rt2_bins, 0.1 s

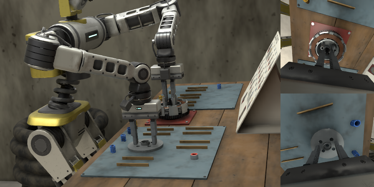R 374 -304 21, 0 0 -100, -100 -1 0, 48. L 381 4 73, 0 0 -100, 100 1 0, 16. Base. Camera 801 -1585 471, -31 93 -22, 95 29 -10

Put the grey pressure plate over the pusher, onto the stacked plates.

0 128 128 128 128 128 128 207 128 128 128 128 128 128 218 128 128 128
